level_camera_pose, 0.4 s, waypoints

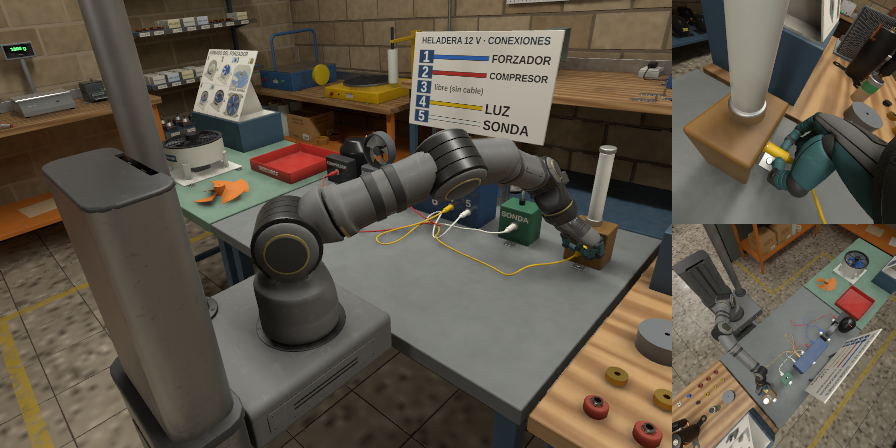R 474 537 817, 16 91 38, 63 20 -75, 5, tips 14 26 91, 16 49 92, 5 38 53. Base. Camera 573, -4 46 89, 100 9 0
R619634454516591538563520425005t500500500i500500500m500500500 B500500500

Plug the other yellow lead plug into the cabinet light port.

R619634454516591538563520425014t500494499i499508500m500498506
